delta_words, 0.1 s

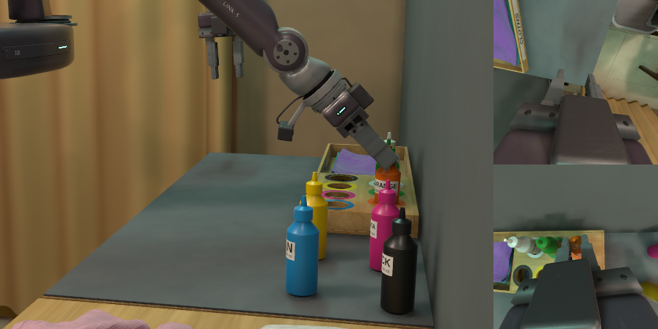R 215 226 1116, 70 72 0, -1 1 -100, 21. L -39 137 1530, 8 100 -2, -98 8 17, 40. Base. Camera 337, 0 21 98, 100 -1 0

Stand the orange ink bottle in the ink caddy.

R right 0 tipaway 0 open 21 L right 0 B500500500
